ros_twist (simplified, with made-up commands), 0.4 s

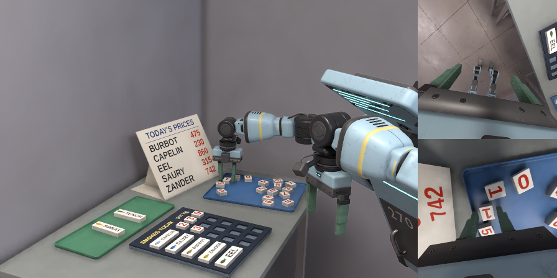R 323 -794 25, 0 0 -100, -81 59 0, 40. L 428 62 249, 0 0 -100, 0 -100 0, 110. Base. Camera 1025 956 741, -32 -90 -28, -94 33 0

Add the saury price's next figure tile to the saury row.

right_twist: {linear: {x: 0.000, y: -0.001, z: -0.001}, angular: {x: 0.00, y: 0.00, z: 0.00}}
right_gripper: {position: 0.021}
left_twist: {linear: {x: 0.000, y: 0.000, z: 0.000}, angular: {x: 0.00, y: 0.00, z: 0.00}}
left_gripper: {position: 0.110}
cmd_vel: {linear: {x: 0.000, y: 0.000}, angular: {z: 0.000}}
